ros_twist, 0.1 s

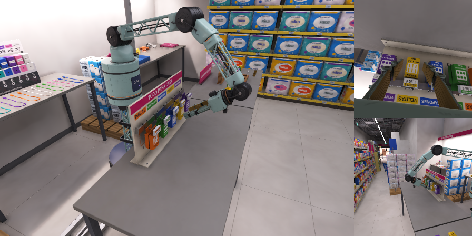R 692 -256 992, -85 0 -53, 0 -100 0, 75. Base. Camera 1068 -1280 1574, -36 79 -50, 91 41 -1

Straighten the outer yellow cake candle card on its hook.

twist: {linear: {x: -0.060, y: 0.001, z: -0.038}, angular: {x: -0.13, y: 0.09, z: -0.07}}
gripper: {position: 0.075}
cmd_vel: {linear: {x: 0.000, y: 0.000}, angular: {z: 0.00}}
